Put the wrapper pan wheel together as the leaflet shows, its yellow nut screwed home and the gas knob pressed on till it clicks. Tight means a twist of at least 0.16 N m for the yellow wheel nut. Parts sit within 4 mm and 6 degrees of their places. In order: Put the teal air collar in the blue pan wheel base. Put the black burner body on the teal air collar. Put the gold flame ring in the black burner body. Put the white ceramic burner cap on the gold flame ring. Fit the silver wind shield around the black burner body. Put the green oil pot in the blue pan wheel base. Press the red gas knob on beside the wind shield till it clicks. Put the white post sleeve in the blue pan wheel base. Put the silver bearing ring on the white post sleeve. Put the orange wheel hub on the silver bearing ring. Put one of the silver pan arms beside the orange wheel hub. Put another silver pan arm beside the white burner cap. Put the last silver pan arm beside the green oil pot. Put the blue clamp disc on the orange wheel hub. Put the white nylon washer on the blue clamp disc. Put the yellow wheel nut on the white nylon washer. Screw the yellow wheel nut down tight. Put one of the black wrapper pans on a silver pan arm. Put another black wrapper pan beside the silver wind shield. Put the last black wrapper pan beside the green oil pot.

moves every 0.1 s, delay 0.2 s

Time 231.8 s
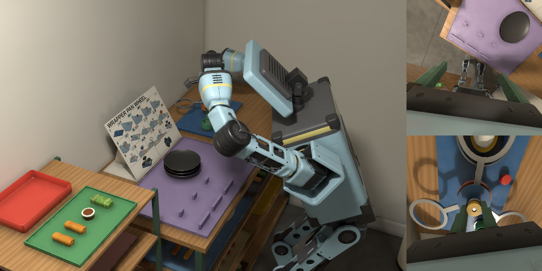C533 R506817835500600500599500486028e574759799 L504739648499600501509500600110e522721582

R500501500500552500500e499498501
R500501500500552499500
R500501500500552499500
R500501500500553500500
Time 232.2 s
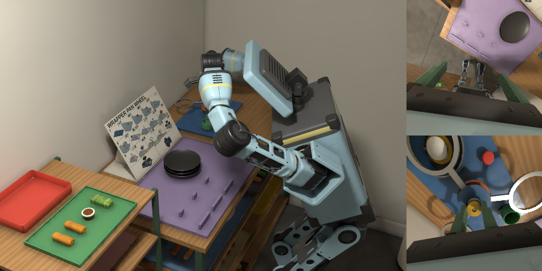C533 R506817835500600500567500426028e574759799 L504739648499600501509500600110e522721582

R500501500499544500500
R500501500499524500500
hold
hold
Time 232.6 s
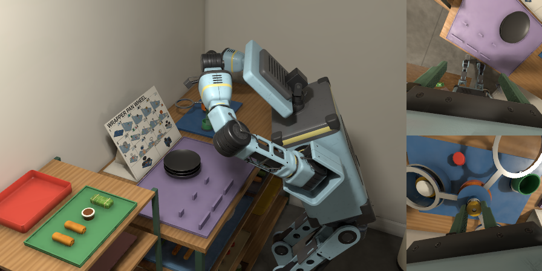C533 R506817835500600500490500401028e574759799 L504739648499600501509499600110e522721583

R500501500500500500510
hold
R500500500499499500500
hold
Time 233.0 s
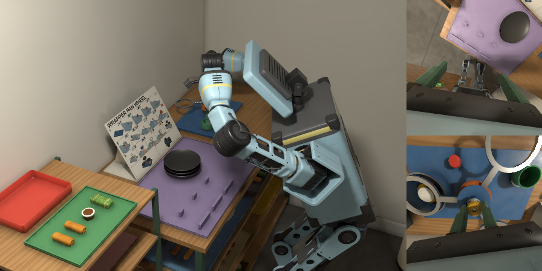C533 R506817835500600501483501401031e575759799 L504739648499600501509499600110e522721583

R500500499500498500500
R500500500500482500500e500495499
R500500500500462500500
R499499500500451500500
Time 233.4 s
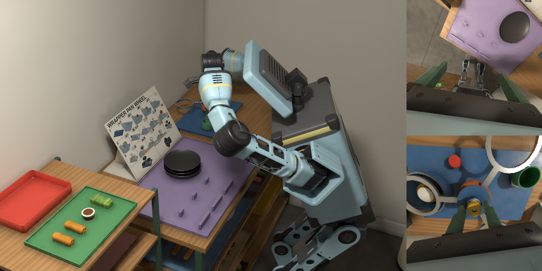C533 R506817835500600500485500401038e575759799 L504739648499600501509500600110e522721583

R500501500500448500500
R500500500500448501500
R501500500500448501500
R501500500500448500500e499498500
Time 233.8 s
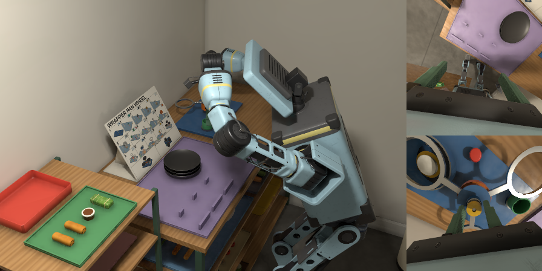C533 R506817835500600500549500413038e574759799 L504739648499600501509500600110e522721582

R500500500500448500500
R499499500500448500500
R500500500500448500500
R500501500500448501500
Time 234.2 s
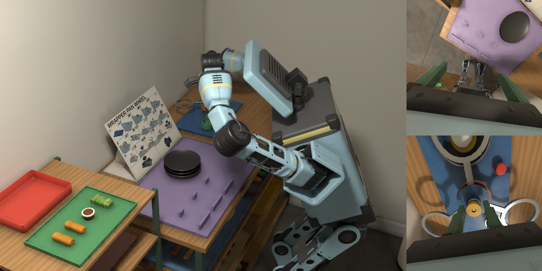C533 R506817835500600500596500473038e574759799 L504739648500600501509500600110e522721582

R501501501500448501500e500499501
R500500500500448500500
R499499500501448500500
R500500500501448500500
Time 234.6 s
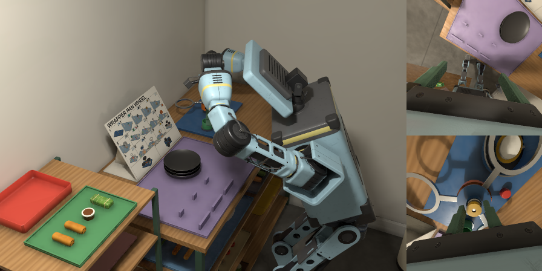C533 R506817835500600499587500549038e574759799 L504739648499600501509500600110e522721582

R501500500500448500500
R500500500500448500500e499499500
R500500500500448501500
R499500500500448501500
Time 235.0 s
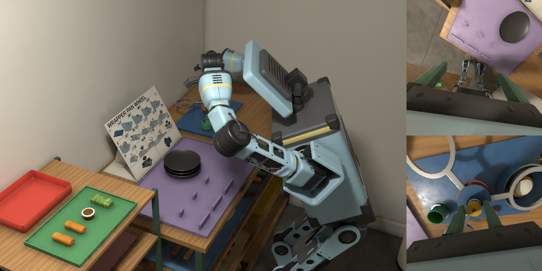C533 R506817835500600500527500596038e574760799 L504739648499600501509500600110e522721583

R500501500500448500500e500499499
R500500500500448500500
R500499500500448500500
R500500500500447500500
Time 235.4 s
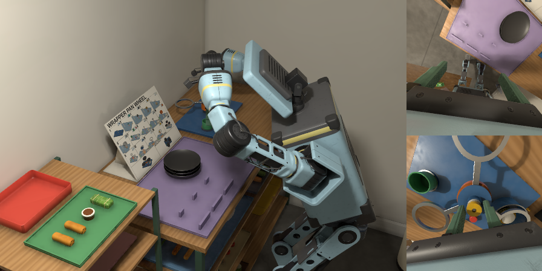C533 R506817835500600500452500587038e574760799 L504739648499600501509500600110e522721583

R500500500500448501500
R500500500501448501500e502498501
R500500500501448500500
R500500500500448500500
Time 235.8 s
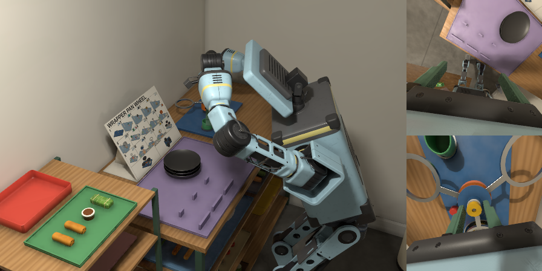C533 R506817835500600500404500527038e574761799 L504739648500600501509500600110e522721582

R500501500500450500500
R500500501500466501500
R500500500500486500500
R500500500500497500500
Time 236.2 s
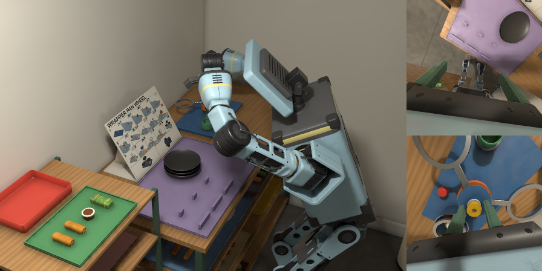C533 R506817835500600500412500452038e574761799 L504739648500600501509500600110e522721582

hold
hold
R500500500500500500462
hold
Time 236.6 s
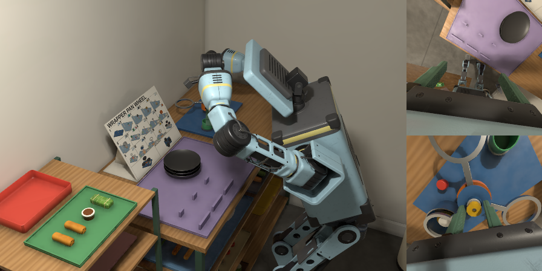C533 R506817835500600500419500441038e574761799 L504739648499600501509500600110e522720582

hold
hold
R500500500500502500500
R500500500500519500500
R500500500500540500500e501495500
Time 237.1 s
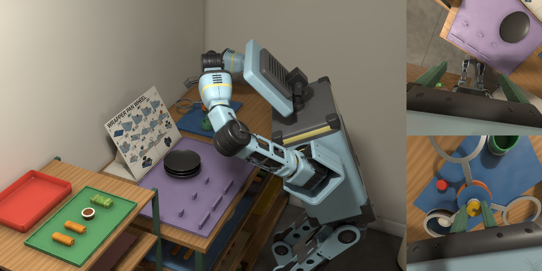C533 R506817835500600500419500441028e574761799 L504739648499600501509500600110e522720582

R500500500500551500500
R500500500500553499500
R500500500499554499500
R500500500500554500500
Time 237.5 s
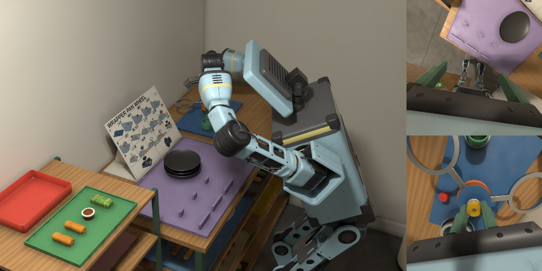C533 R506817835500600500401500487028e574760799 L504739648500600501509500600110e522721582

R500500500500554499500
R500500500500555499500e499497499
R500500500500555500500
R500500500499554499500
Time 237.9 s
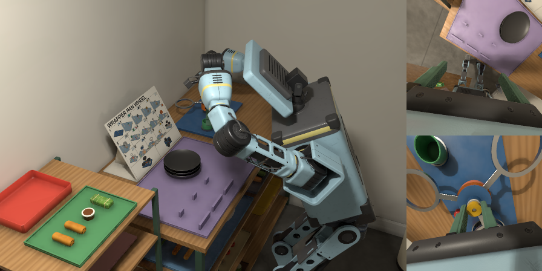C533 R506817835500600500422500563028e574760799 L504739648499600501509500600110e522721582

R500500500499554499500
R500500500499554500500
R500500500499554500500e499497500
R500500500499554500500
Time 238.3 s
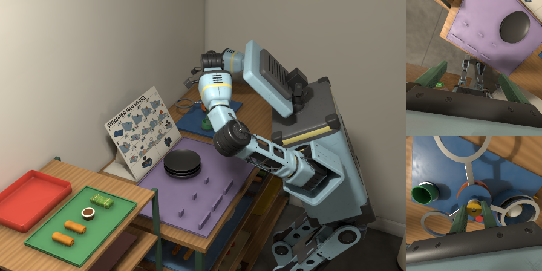C533 R506817835500600500493500600028e574760799 L504739648499600501509500600110e522721582

R500500500499554500500
R500500500499555500500
R500500500499554500500
R500500500499554500500e499498500
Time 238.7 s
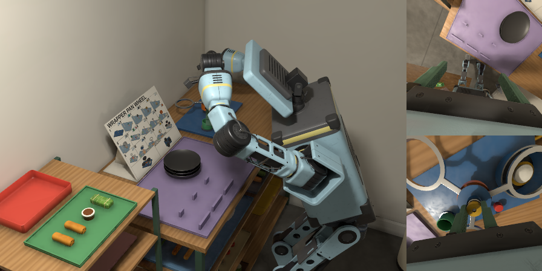C533 R506817835500600501560500580028e574760799 L504739648499600501509500600110e522721582

R500500500499554500500
R500500500500554500500
R500500500500555500500e501497500
R500500500500553500500
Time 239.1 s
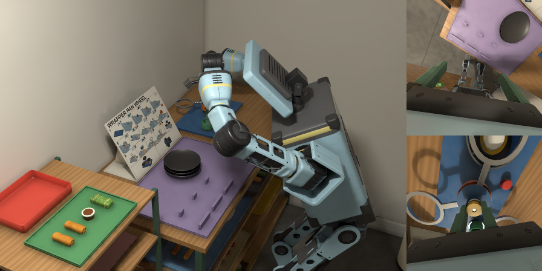C533 R506817835500600500600500501028e574759799 L504739648500600501509500600110e522721582

R500500500500541500500
R500500500500527500500
R500500500500519500500
R500500500500517500500
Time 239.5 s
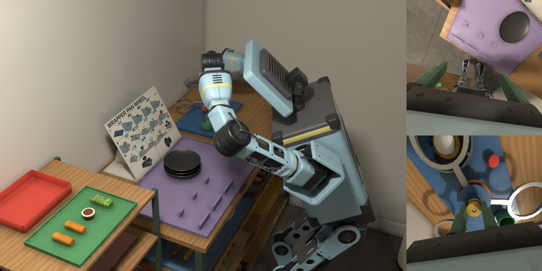C533 R506817835500600500575500433028e574759799 L504739648499600501509500600110e522721582

R500500500500516500500
R500500500500516500500
R500500500500516500500
R500500500500516500500
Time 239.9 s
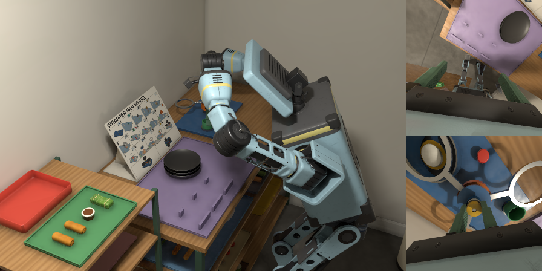C533 R506817835500600500554500416028e574759799 L504739648499600501509500600110e522721582

R500500500499517500500
R500500500499517500500
R500500500500516500500
R500500500500516500500e500496500
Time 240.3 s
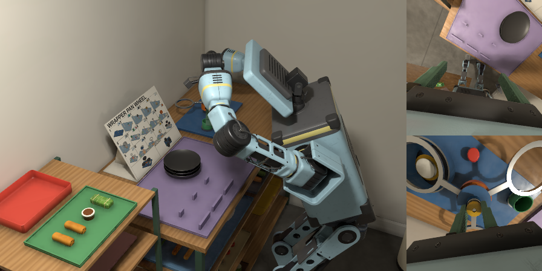C533 R506817835500600500531500405028e574759799 L504739648499600501509500600110e522721582

R500500500500517500500
R500500500500517499500
R500500500499516499500
R500500500499516500500
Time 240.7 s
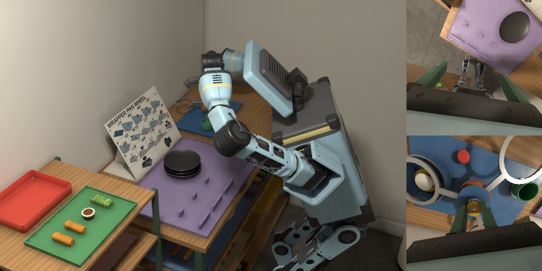C533 R506817835500600501506501400028e575758799 L504739648500600501509500600110e522721582

R500500500500511500500
hold
hold
R500500500499504500500
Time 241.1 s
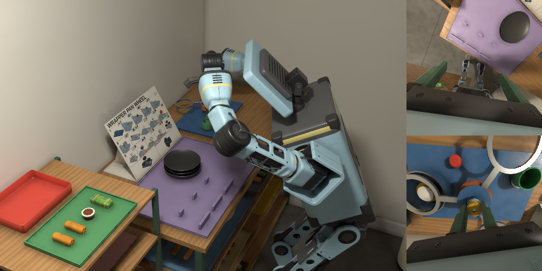C533 R506817835500600500486500401028e574759799 L504739648499600501509499600110e522721582

R500500500499507500500
hold
R500500500500502500500
hold
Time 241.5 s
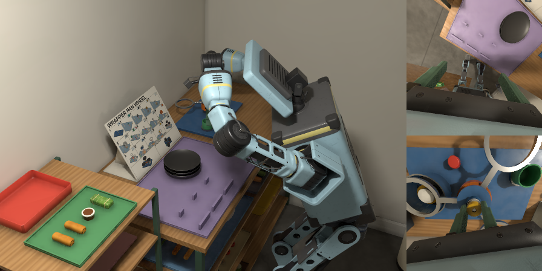C533 R506817835500600500480500402028e574759799 L504739648499600501509500600110e522721582

hold
R500500500500500500510
hold
hold
hold
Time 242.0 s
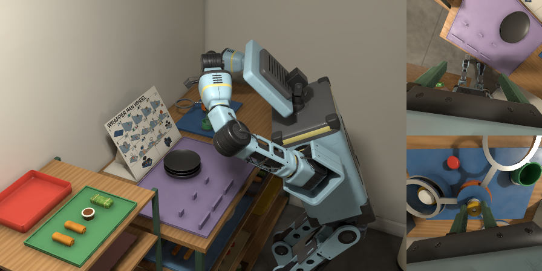C533 R506817835500600500479500402029e574759799 L504739648499600501509500600110e522721582

R500500500500497500500
R500500500500479500500
R500500500500459500500
R500500500500450500500e499499500
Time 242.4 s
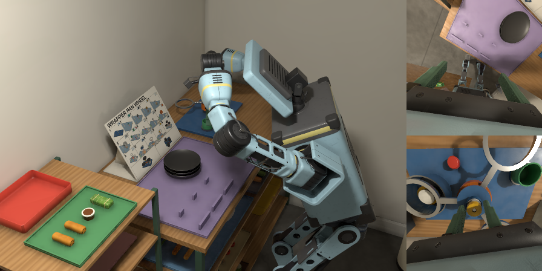C533 R506817835500600500479500402038e574759799 L504739648499600501509500600110e522721582

R500500500500451500500
R500500500500469501500
hold
R500500500500499500500
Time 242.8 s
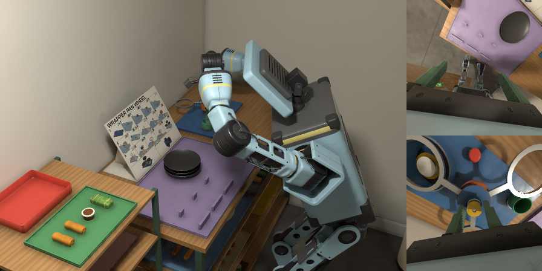C533 R506817835500600500546500411038e574759799 L504739648500600501509500600110e522721582

hold
R500500500500500500462
hold
hold
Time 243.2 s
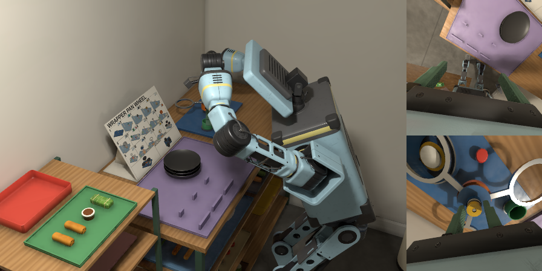C533 R506817835500600500554500416038e574759799 L504739648499600501509500600110e522721582

hold
R500500500500504500500
R500500500500510500500
R500500500500515500500
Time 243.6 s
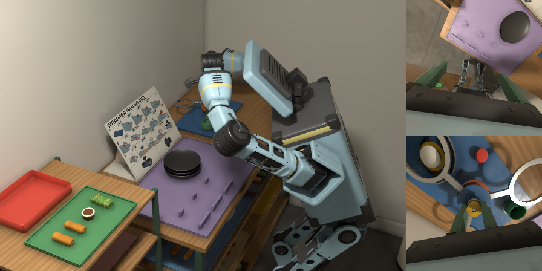C533 R506817835500600500554500416028e575759799 L504739648499600501509500600110e522721582

R500500500500517500500
R500500500500516500500
R500500500500516500500
R500500500500517499500
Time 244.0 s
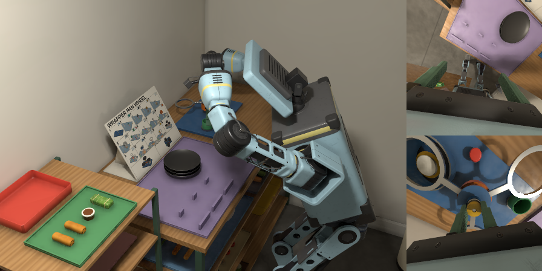C533 R506817835500600500539500408028e575759799 L504739648499600501509500600110e522721582

R500500500500517499500
R500500500500514500500
R500500500499510500500e500497499
R500500500500500500500
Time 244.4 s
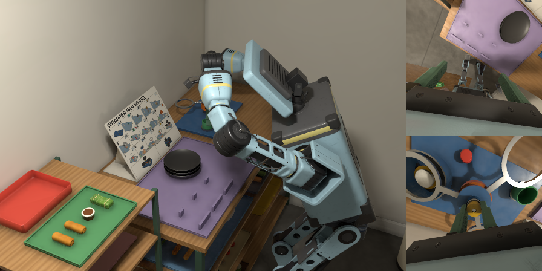C533 R506817835500600501517500401027e574759799 L504739648499600501509500600110e522721582

hold
hold
hold
hold
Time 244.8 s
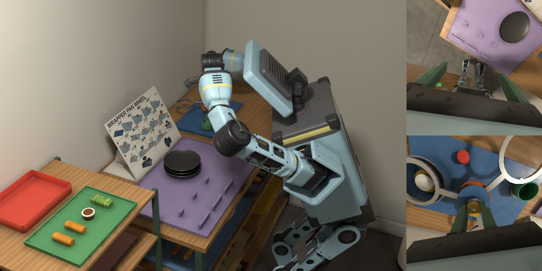C533 R506817835500600500509500400027e574759799 L504739648499600501509500600110e522721582

R500500500500501500500
R500500500500509500500
R500500500500516500500
R500500500500514500500
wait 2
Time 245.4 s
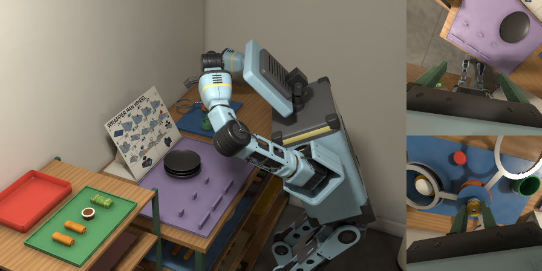C533 R506817835500600500497500400028e574759799 L504739648500600501509500600110e522721582

R500500500500503500513
hold
hold
hold
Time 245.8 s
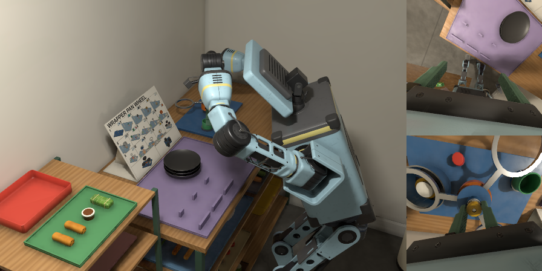C533 R506817835500600501494501400030e574759799 L504739648499600501509500600110e522721582

R500498500500500500500
R500491499500499499500
R500483496501497499500
R501485489502491497500
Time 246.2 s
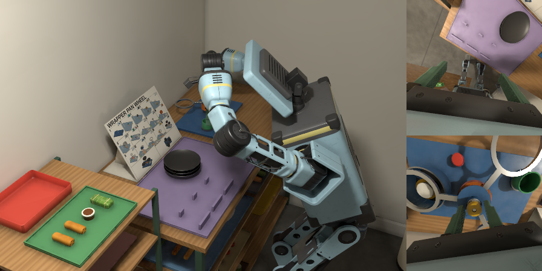C533 R506816835500600500493500400041e574759799 L504739648499600501509500600110e522721582

R501491483503486494500
R501494481504484493500
R500494480504483493500
R501494479503482493500
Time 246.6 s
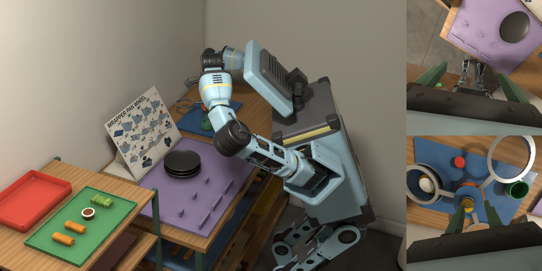C533 R506811830506600505508504400041e575757799 L504739648499600501509500600110e522721582

R501495479503482493500
R501495480504483493500
R500495480504483493500
R500496480503483493500
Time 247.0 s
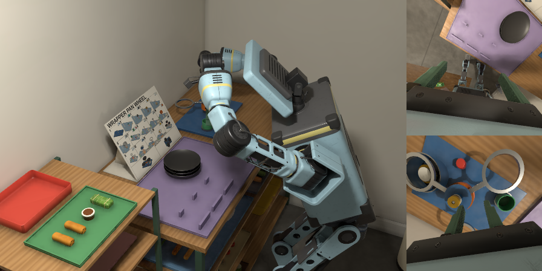C533 R506809822513598512532507405041e575756799 L504739648500600501509500600110e522721582

R500497480503483493497
R500498479503482493500
R500498479504483493496
R500499480504483493500
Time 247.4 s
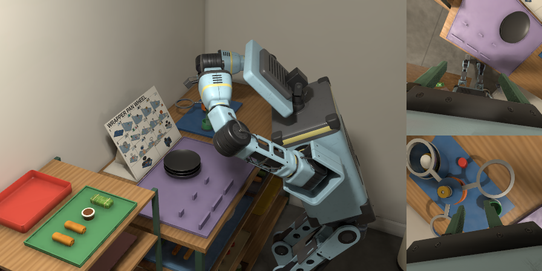C533 R507807812519595523559508419038e574755798 L504739648500600500509500600110e522721582

R499499480503483494500e494495498
R499499479503483493500e494495497
R499499479504483493496e493495496 Le500501500
R500501480504483493500e492497496
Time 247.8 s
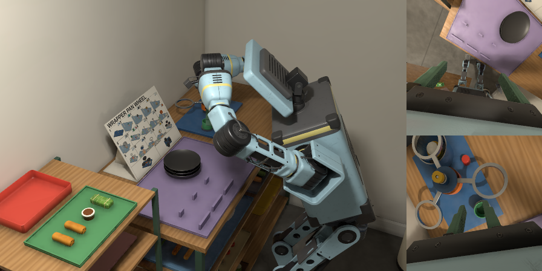C533 R506806804521592532576506436036e572753797 L504739648500600500509500600110e522720582

R499499480503483493500e493496496
R499498480503482493500
R499499479504482493496
R498500479504483494500
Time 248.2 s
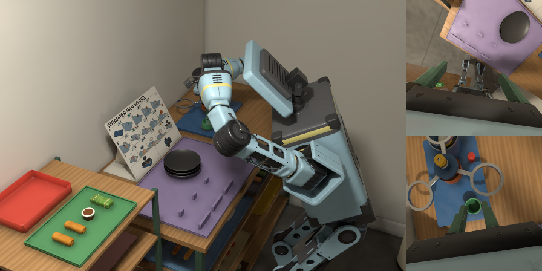C533 R506806794520587544592499461032e569751796 L504739648499600501509500600110e522721582

R498500479503483493500
R499500480503483493500
R498500480504483493496
R498501480504483493500
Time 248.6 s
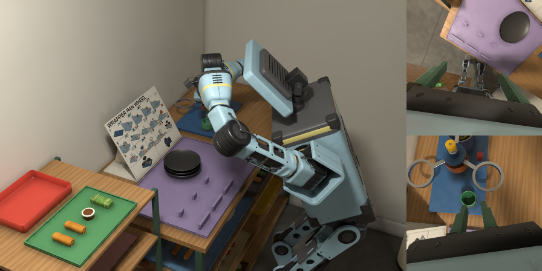C533 R506805785515583554599491487028e565750793 L504739648500600500509500600110e522721582

R498501479504483493500e488494491
R498502479503483494500e489492491
R497502479503483494497e489496492
R497502479504483493500e487499491
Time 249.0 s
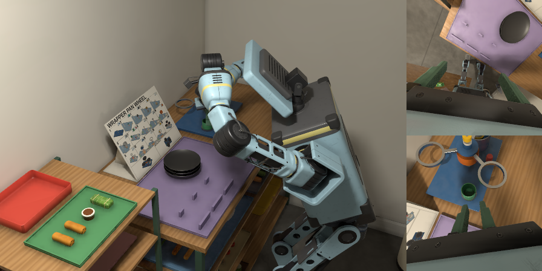C533 R505806776508578562597481512024e560749790 L504739648500600500509500600110e522721582

R498504479504483493500e488498491
R498505479503482493500e488498490
R497504479503482493497e489498491
R497504479504483493500e488497490
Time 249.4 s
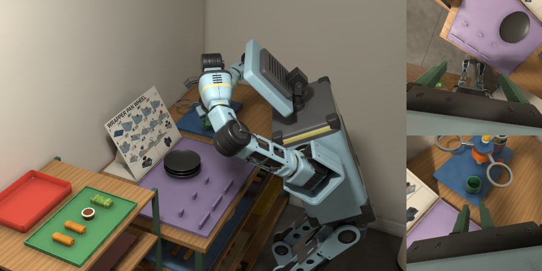C533 R504807766499574568589470535021e555747786 L504740648500600500509500600110e522720582

R498505479504483493500e487498488
R497505479504483494500e489497490
R497504479503483494497e490497490
R497504478503482493500e489496488
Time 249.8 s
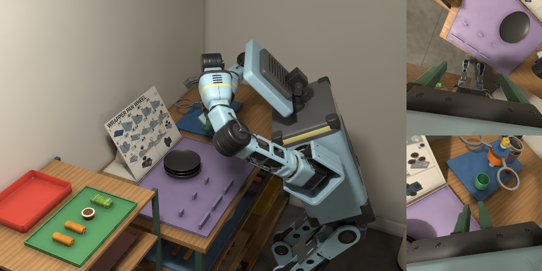C533 R503809757488570570573458554018e549746781 L504740648500600500509500600110e522721582

R498505478504482493500
R497505478504483493500
R497506478503483493500
R497505477503483493500
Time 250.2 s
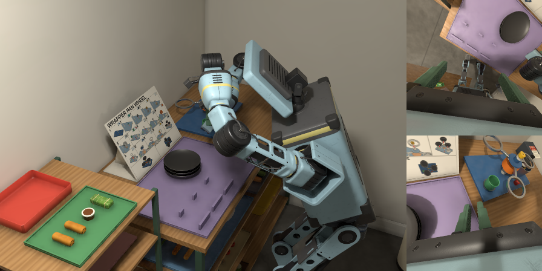C533 R502811747476568569552449568015e544745776 L504739648499600501509500600110e522721583

R497505478504483494497
R497505478504483494500
R498505478503482493500e492496487
R498505477503482493500e492494486
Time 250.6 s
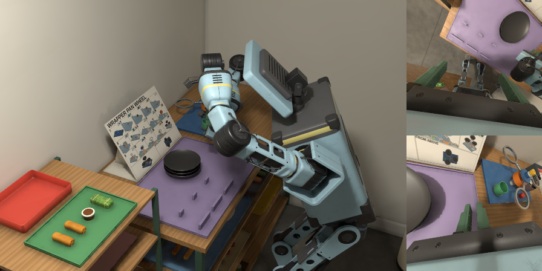C533 R500814738465567566527440575012e540745770 L504739648499600500509500600110e522721583

R497505477504483493500
R497506477504483493500
R498506477503483493500
R498505477503483493500
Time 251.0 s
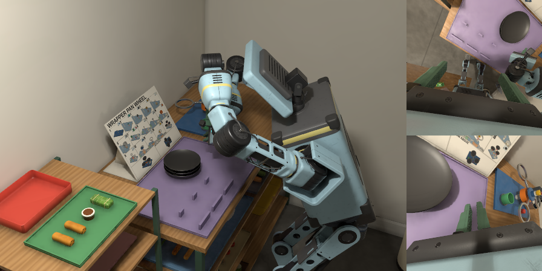C533 R499816727456568559500434575012e536744764 L504739648499600500509500600110e522721583

R498505477503483494500
R498506477503482494500e494497486
R498506477504482493500
R498506477504483493500
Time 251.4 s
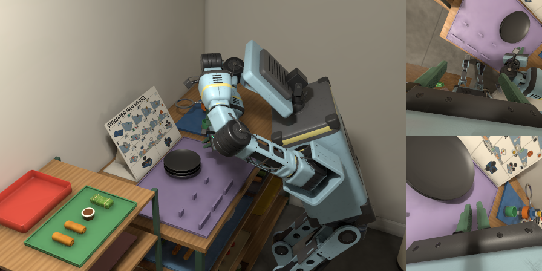C533 R499818717448570550474432569012e533743759 L504739648500600500509500600110e522721583

R499507477503483493500
R498505476503482493500
R499505476504482493500
R498506477504483494500e496497489
